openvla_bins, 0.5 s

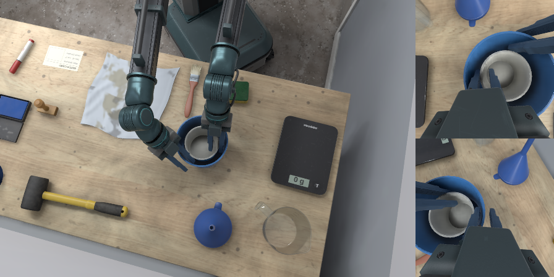R -60 73 1037, 48 52 71, -64 76 -12, 22. L 25 27 1061, 0 64 77, -99 -13 10, 20. Camera 1095, -4 -25 -97

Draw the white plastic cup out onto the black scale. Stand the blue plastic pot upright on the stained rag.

130 126 128 133 132 127 1 128 127 128 129 119 132 0
